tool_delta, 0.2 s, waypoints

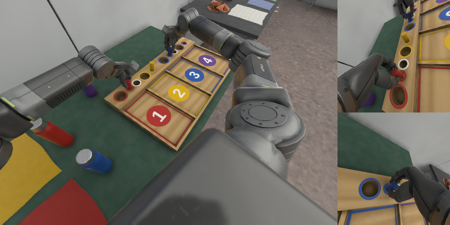R 33 444 706, 0 100 2, -50 -2 87, 19, tips 15 29 124, 24 63 125, 6 63 125, -10 43 56, -22 42 51. L -168 442 428, 6 100 3, 0 3 -100, 15, tips 15 -30 124, 24 -65 126, 6 -55 124, -10 -43 56, -22 -42 51. Base. Head -43 54. Camera 1315, 5 85 53, 100 -6 0

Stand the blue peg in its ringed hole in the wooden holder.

R500500500500500500502t500499500i500502500m500502500r500499500l500500500 L500500500500500500504t500502500i500498500m500496500r500500500l501500500
